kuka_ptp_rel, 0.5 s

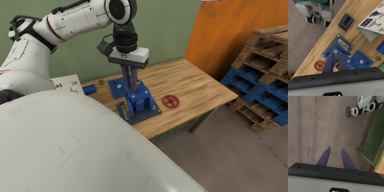R joints -8 125 0 72 125 -92 9, 382 -588 1128, 0 0 -100, 40 92 0, 45. L joints 105 71 -82 128 108 -104 81, 328 288 1041, -1 1 -100, -36 93 1, 17. Torso joints 364. Base. Head 40 49. Camera 130 51 1331, 50 43 -75, 64 -76 0

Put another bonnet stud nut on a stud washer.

R: PTP_REL {A1 0.03, A2 0.06, A3 0.02, A4 0.08, A5 0.01, A6 -0.01, A7 0.09}
L: PTP_REL {A1 -2.03, A2 0.94, A3 -0.90, A4 1.20, A5 -2.24, A6 1.87, A7 -0.36}
L: GRIP(11.4)
